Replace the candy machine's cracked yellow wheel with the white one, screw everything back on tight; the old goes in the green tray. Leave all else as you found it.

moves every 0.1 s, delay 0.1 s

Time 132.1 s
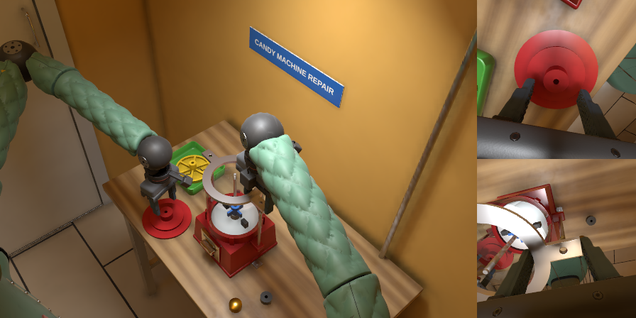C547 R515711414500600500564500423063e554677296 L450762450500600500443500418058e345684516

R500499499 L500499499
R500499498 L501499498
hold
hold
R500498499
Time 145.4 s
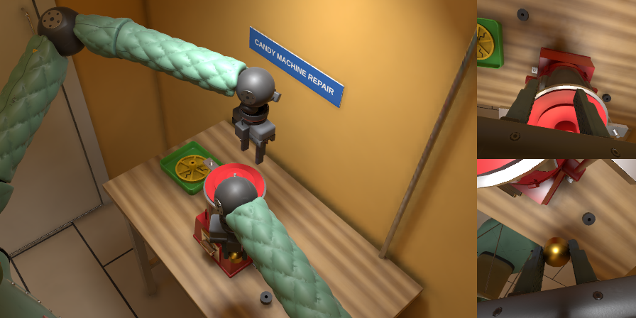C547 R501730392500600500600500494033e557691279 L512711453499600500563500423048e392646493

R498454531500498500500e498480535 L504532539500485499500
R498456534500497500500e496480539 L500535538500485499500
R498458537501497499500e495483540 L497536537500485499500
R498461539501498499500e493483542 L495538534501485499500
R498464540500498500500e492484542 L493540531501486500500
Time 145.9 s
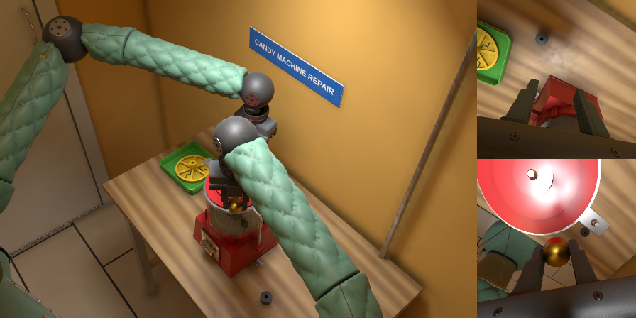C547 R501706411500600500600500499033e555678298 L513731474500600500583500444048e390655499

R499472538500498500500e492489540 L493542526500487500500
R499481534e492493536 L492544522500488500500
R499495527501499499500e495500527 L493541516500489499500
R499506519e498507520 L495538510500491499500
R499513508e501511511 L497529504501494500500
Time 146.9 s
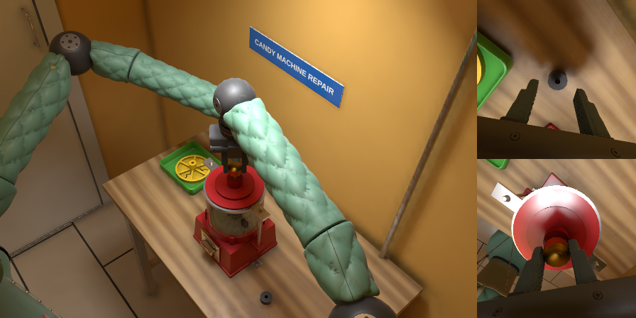C547 R501702431500600500600500502033e550673319 L509763488500600500595500469048e388670505

R499499499
L500499498
R500499498 L501498498
L501498498
hold
hold
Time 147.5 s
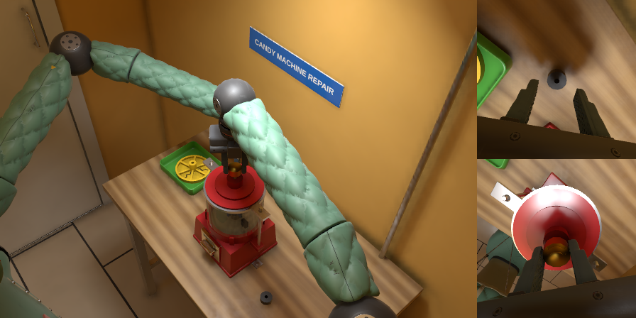C547 R501702431500600500600500502033e550674319 L509763488500600500595500469048e389670505

hold
R499499498
R499501498
R500502498
R500503499
R499503499
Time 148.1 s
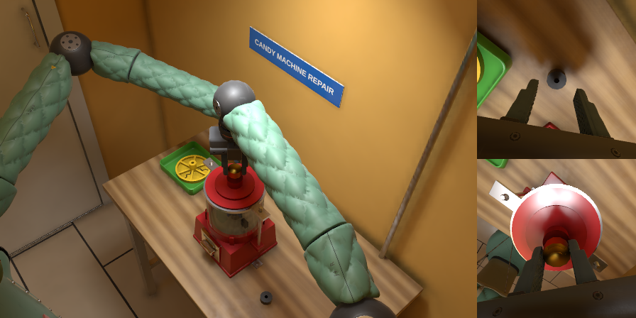C547 R501704431500600500600500502033e551674318 L509763488500600500595500469048e389670505

R499503499
R500503499
R500504499
R499502499500500501500
R499500498
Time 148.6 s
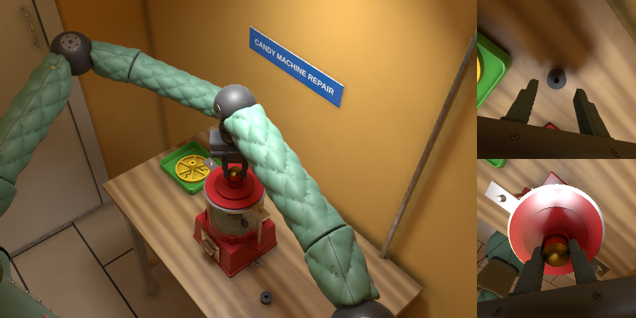C547 R501706431500600500600500502033e551676318 L509763488500600500595500469048e389670505

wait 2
R499500499500523500500e499497501
R499500499500547500500
R499500499500556500500e497488498
R499500499500555500500
R499500499500557500500e496487498
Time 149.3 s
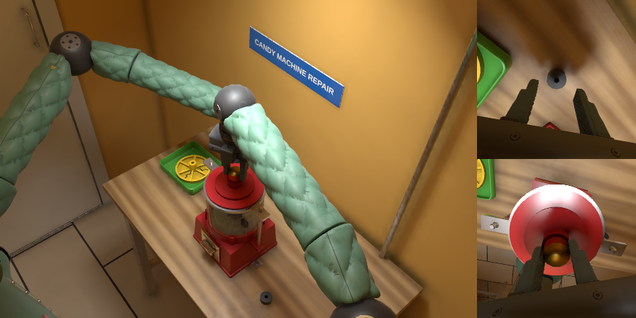C547 R501706431500600500586500449033e550671317 L509763488500600500595500469048e389670505

R499500499500557500500
R499500499500556500500e496487499
R499500499500555500500e496487498
R499500499500555500500e495486499
R499500499500555500500e494485499
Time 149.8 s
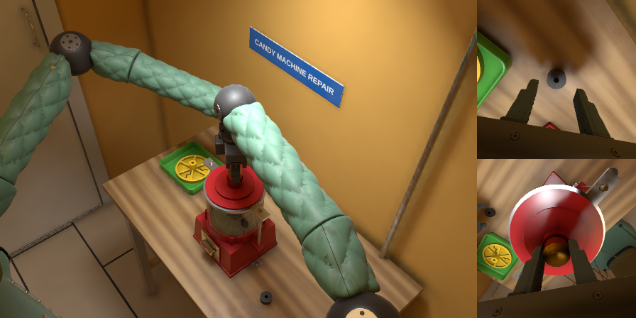C547 R501706431500600500496500400033e547661314 L509763488500600500595500469048e389670505

R499500499500556500500
R499500499500557500500e493485500
R499500499500556500500
R499500499500555500500e491483502
R500500499500557500500
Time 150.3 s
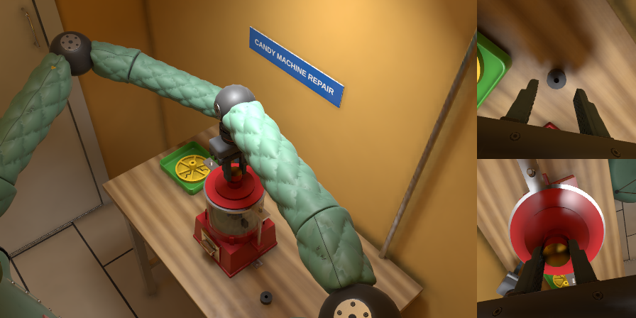C547 R501706431500600500411500455033e543651312 L509763488500600500595500469048e389670505

R500500499500556500500e490482502
R500500499500556500500
R500500499500557500500e488481503
R500500499500556500500
R499500499500556500500e485479504
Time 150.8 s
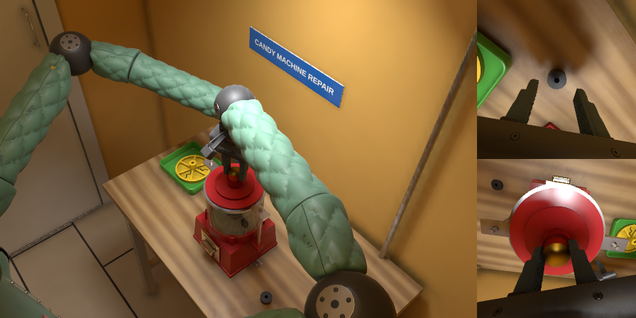C547 R501706431500600500418500558033e536638310 L509763488500600500595500469048e389670505

R499500498500557500500
R499500498500559500500e482477506
R499500498499558500500e479475507
R499500498499558500500
R499500498500554500500e479478509
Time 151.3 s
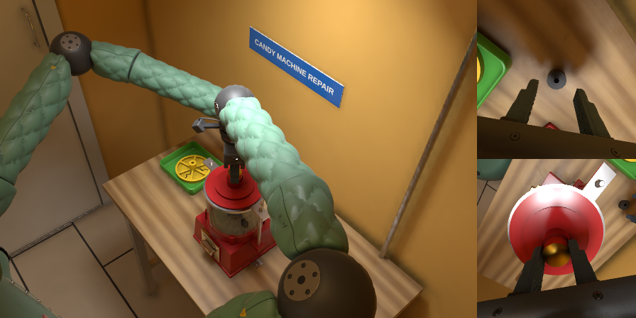C547 R501706431500600500513500599033e526624309 L509763488500600500595500469048e389670505

R499500498499532500500
R499501498499511499510
R499500498500501500509
R499500498500493500500
R500500498500472500500e516519506
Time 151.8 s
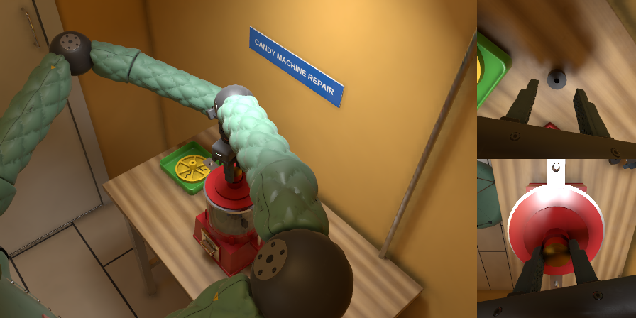C547 R501706431500600500561500579033e519616310 L509763488500600500595500469048e389670505

R499498499500452500500
R500499499500443500500e527534505
R500499499500443500500
R499499499500441500500e523532506
R500498499500442500500
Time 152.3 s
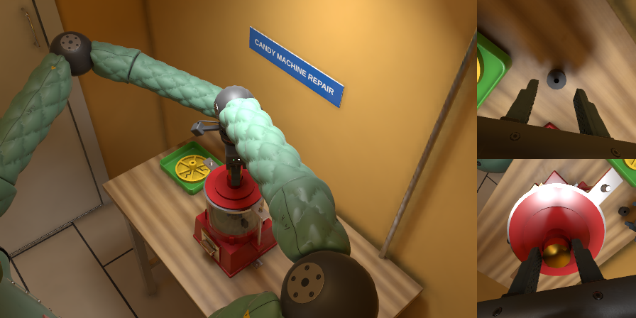C547 R500707431500600500481500598042e530629310 L509763488500600500595500469048e389670505

R499498498500443500500e519530507
R500499498500442500500e517529507
R500499499500442500500
R499499500500445500500e514526508
R499499499500444500500
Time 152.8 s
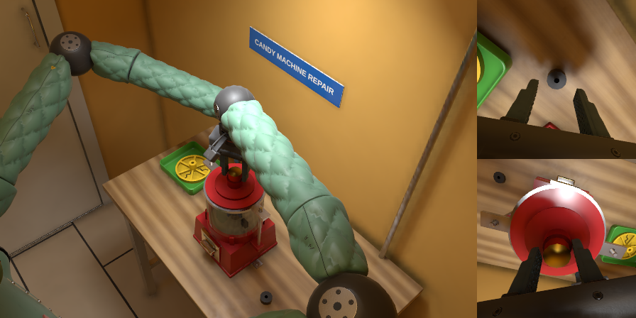C547 R501707431500600500404500528042e539643310 L509763488500600500595500469048e389670505

R499499499500445500500e512525508
R500500499500445500500
R500498499500444500500e510525508
R499499498500445500500
R499498499500445500500e509523507
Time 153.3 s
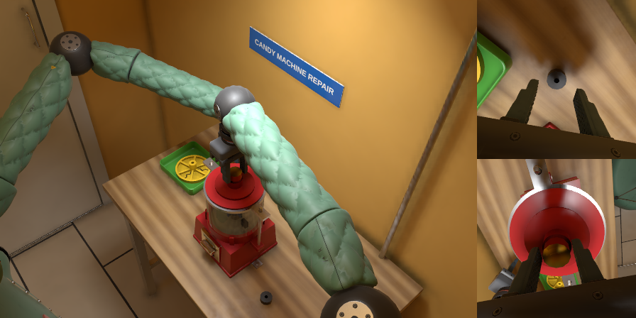C547 R501707431500600500428500430042e545655312 L509763488500600500595500469048e389670505

R499499499500445500500
R499499499500444500500e507522509
R500500499500445500500
R499499499500444500500e506521508
R499499499500446500500
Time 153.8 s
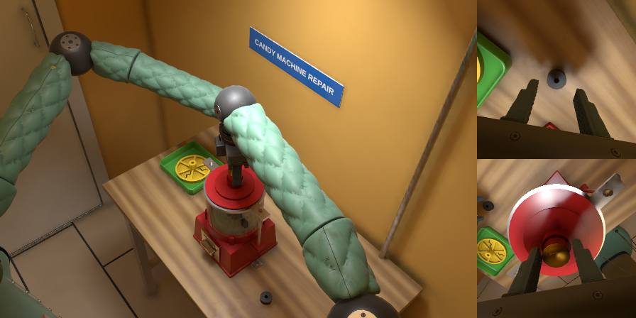C547 R501707431500600500515500401042e548666315 L509763488500600500595500469048e389670505

R499498499500445500500e505520508
R499499499500444500500
R500498499501444500500e504519507
R500499499500454500479
R499499499500475500500
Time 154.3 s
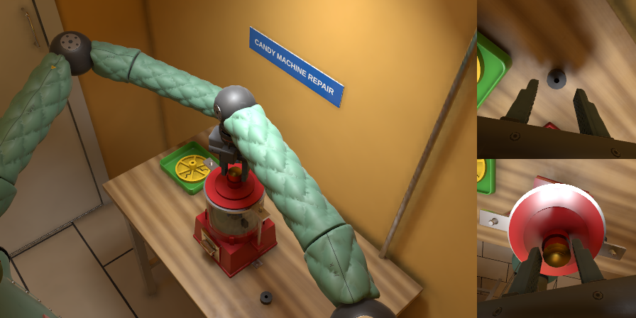C547 R501707431500600500596500473042e551674318 L509763488500600500595500469048e389670505

R499499499
hold
hold
hold
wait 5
R499498499500523500500e499496500
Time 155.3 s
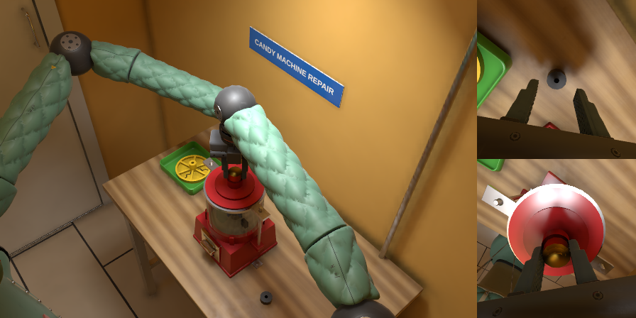C547 R501707431500600500600500495033e551676318 L509763488500600500595500469048e389670505

R499498499500547500500
R499498499500556500500e497488498
R499498499500555500500
R499498499500555500500e496487498
R499498499500556500500
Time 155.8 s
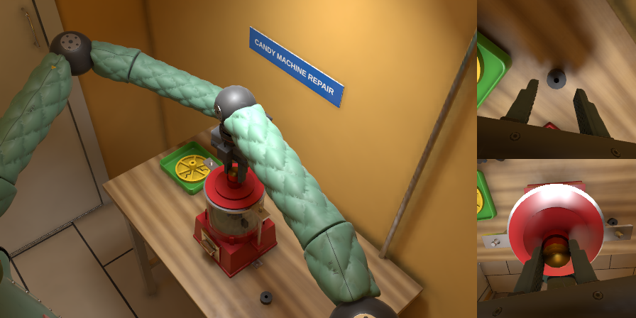C547 R501707431500600500568500427033e550670316 L509763488500600500595500469048e389670505

R499498499500556500500e495486499
R499498499500556500500
R499498499500555500500e494485501
R499498499500555500500
R499498499500555500500e494485499
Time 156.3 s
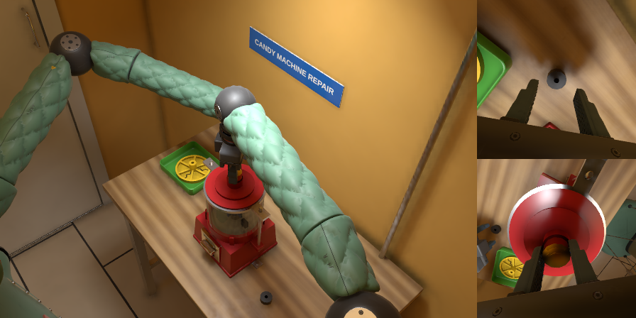C547 R501707431500600500468500405033e546659314 L509763488500600500595500469048e389670505

R499498499500556500500
R499498499500555500500e492483501
R499498499500555500500
R499498499500556500500e490482502
R499498499500556500500
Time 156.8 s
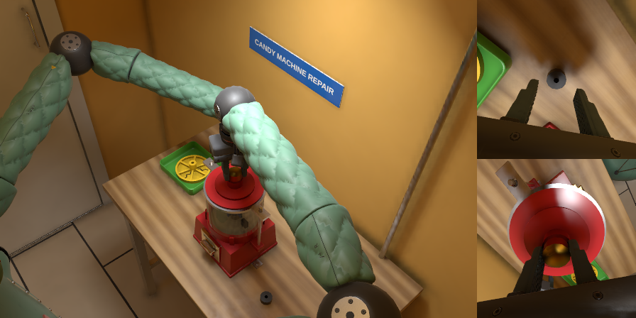C547 R501707431500600500402500481033e542648311 L509763488500600500595500469048e389670505

R499498499499556500500e489481503
R499498499500556500500
R499498499500557500500e486479503
R499498499500557500500
R499498499500558500500e484478505
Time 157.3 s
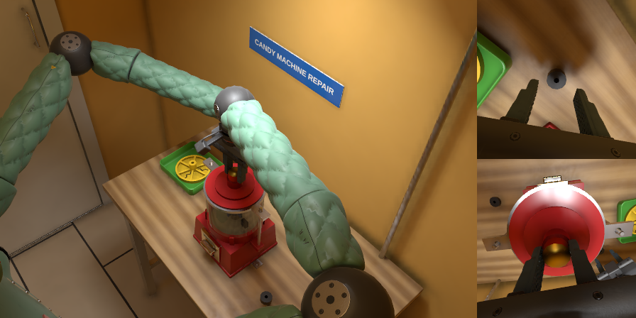C547 R501707431500600500436500577033e534635310 L509763488500600500595500469048e389670505

R499498499500558500500
R499498499500559500500e480477506
R499498499500558500500e477476507
R499498499500553500500
R499498499500531500500
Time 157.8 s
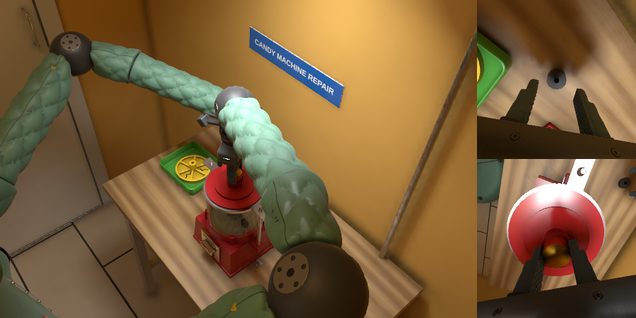C547 R501707431500600500542500591033e522620310 L509763488500600500595500469048e389670505

R499498499500511500510
R499498499500501500509
R499498499500493500500e504505507
R499498498500472500500
R500498498500452500500e525529504
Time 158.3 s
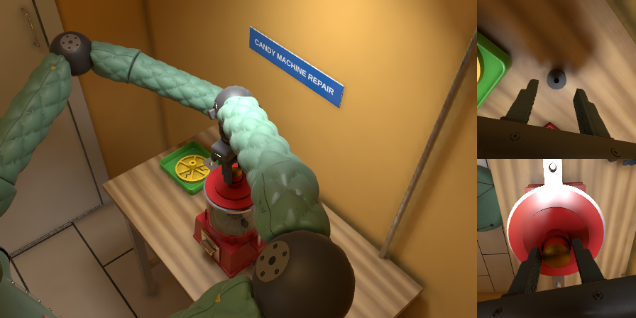C547 R501707431500600500564500577042e519617310 L509763488500600500595500469048e389670505

R501500498500443500500
R501499499500442500500e526533506
R500499499500443500500
R499498499500443500500e521531507
R499499499500443500500e518529507
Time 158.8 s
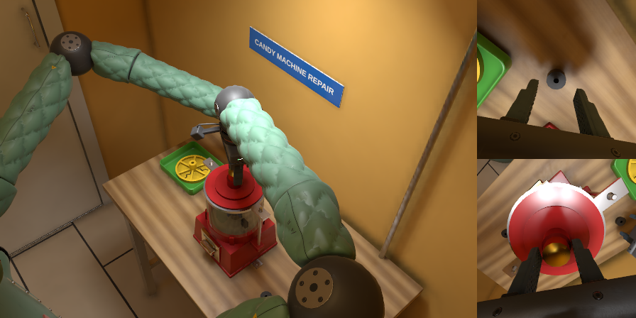C547 R501707431500600500466500594042e532632309 L509763488500600500595500469048e389670505

R499499499500443500500
R500499498500441500500e517530508
R500499499500442500500
R499499499500444500500e513526508
R499499499500443500500
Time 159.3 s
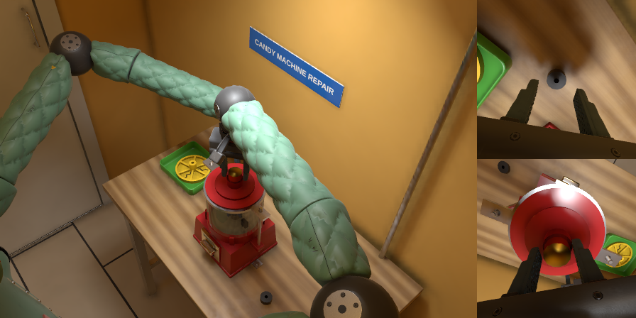C547 R501707431500600500403500523042e540646311 L509763488500600500595500469048e389670505

R499498499500443500500e511525508
R500499499500445500500
R499499499500445500500e509523508
R499499499500446500500
R499498498500445500500e507522508
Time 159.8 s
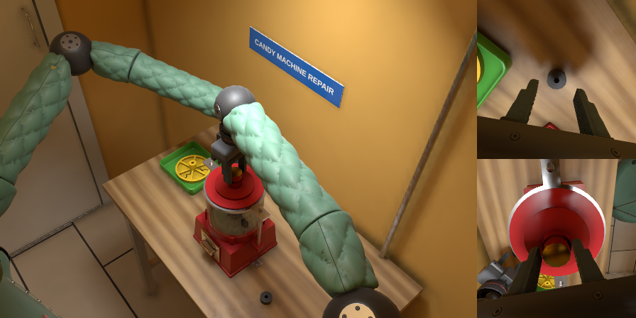C547 R501707431500600500441500419042e546657313 L509763488500600500595500469048e389670505

R500499499500446500500
R500499499500445500500e506521508
R499499499500445500500
R499498499501445500500e506521508
R499499499501445500500
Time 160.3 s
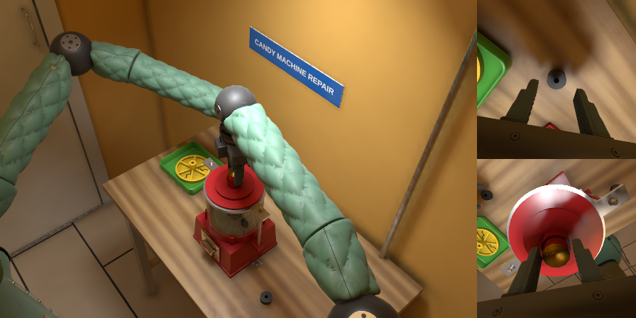C547 R501707431500600500540500408042e549667316 L509763488500600500595500469048e389670505

R499499499500445500500e504519509
R499499499500446500500
R500499499500459500479
R500499499500480500500e501508505
hold
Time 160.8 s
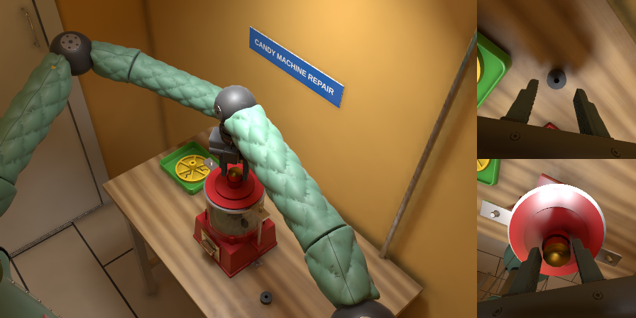C547 R501707431500600500598500481042e551676318 L509763488500600500595500469048e389670505

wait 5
R499497498
hold
hold
R499497498500523500500
R499497498500546500500e498491498
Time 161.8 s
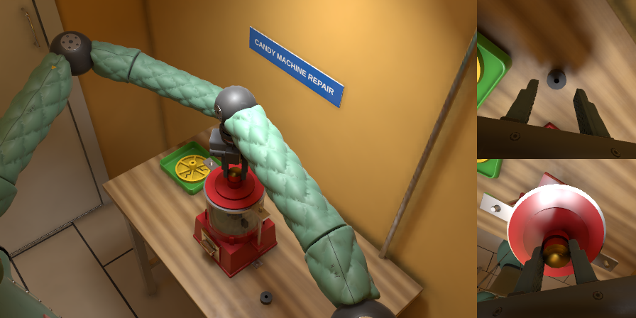C547 R501707431500600500599500485033e551675318 L509763488500600500595500469048e389670505

R499497498500554500500
R499497498500556500500e496486498
R499497498500556500500
R499497498500555500500e495486500
R499497498500555500500
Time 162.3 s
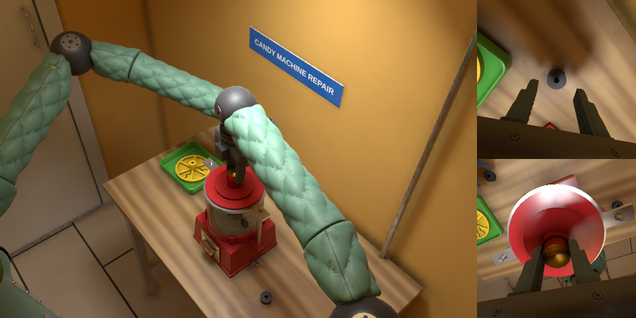C547 R501707431500600500544500410033e549667315 L509763488500600500595500469048e389670505

R499497498500555500500e495486499
R499497498500555500500
R499497498500556500500e493484501
R499497498500556500500
R499497498499555500500e492483501
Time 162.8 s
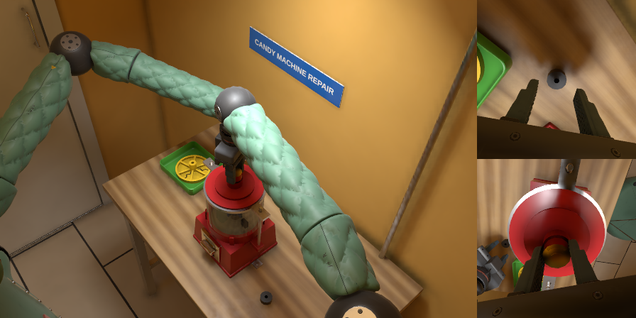C547 R501707431500600500444500417033e546657313 L509763488500600500595500469048e389670505

R499497498499554500500
R499497498500555500500e491482502
R499497498500556500500
R499497498500557500500e489481502
R499497499500557500500
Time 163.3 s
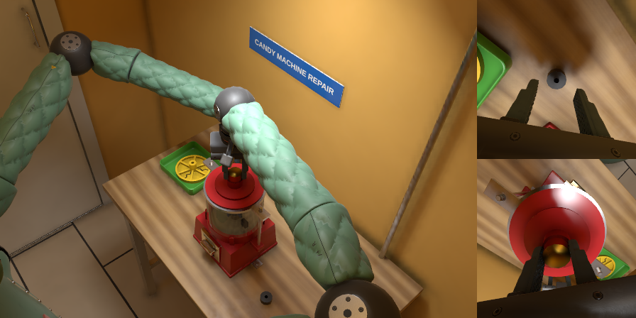C547 R501707431500600500400500507033e541646311 L509763488500600500595500469048e389670505

R499497499500558500500e487479503
R499497499500559500500e485476504
R499497498500558500500
R500497498500557500500e484479505
R500497498500557500500e480476506
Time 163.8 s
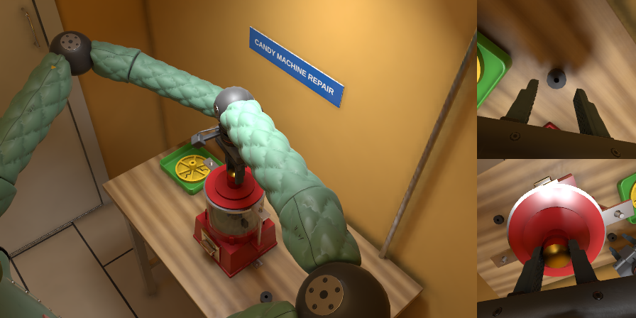C547 R501707431500600500461500592033e533633310 L509763488500600500595500469048e389670505

R499497498500558500500
R500497498500558500500e478476508
R500497498500548500500
R500497498499527500500
R500497498499508500510
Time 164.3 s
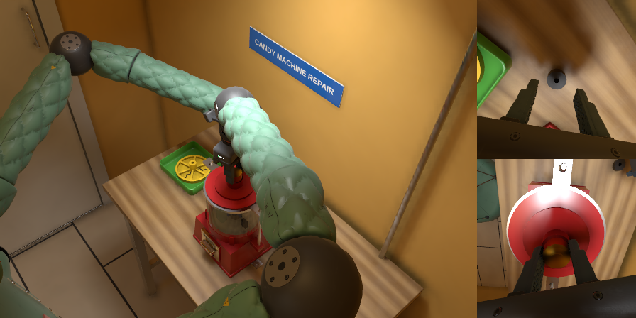C547 R501707431500600500560500580033e521618310 L509763488500600500595500469048e389670505

R500497498500501500509
R500497498500490500500
R499498498500468500500e516519506
R500499499500450500500
R500499499500443500500e526533506
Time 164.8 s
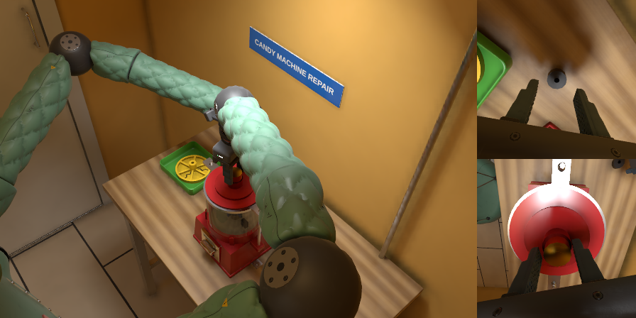C547 R500707431500600500548500588042e522620309 L509763488500600500595500469048e389670505

R500500499500444500500
R499499499500443500500e521530506
R499499498500443500500
R499498499500443500500e519529507
R500499499500442500500
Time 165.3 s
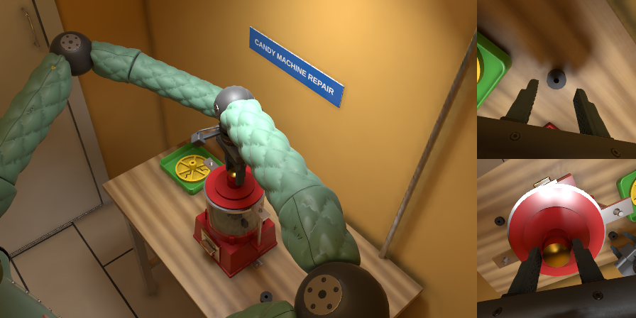C547 R500707431500600500445500583042e534635310 L509763488500600500595500469048e389670505

R500499499500444500500e515528508
R500500499500443500500
R499498499500443500500e513527508
R499498498500443500500e511524508
R499498498500442500500
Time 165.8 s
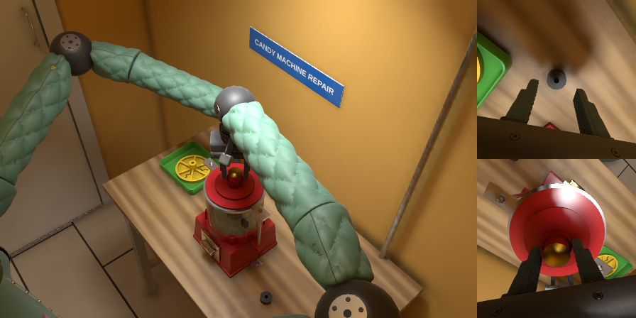C547 R501707431500600500401500490042e542649311 L509763488500600500595500469048e389670505

R500499499500443500500e510525508
R500500499500444500500
R499499499500446500500e508522508
R499499499500446500500
R499498499501446500500e506520508
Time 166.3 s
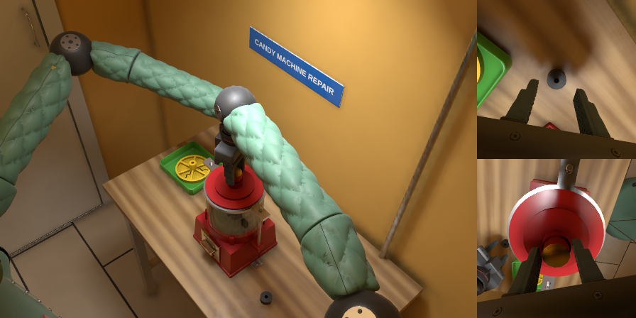C547 R501707431500600500463500407042e547660314 L509763488500600500595500469048e389670505

R499499499500446500500
R499498499500445500500e506521508
R500499499500445500500
R500499499501445500500e505521507
R499500499500445500500
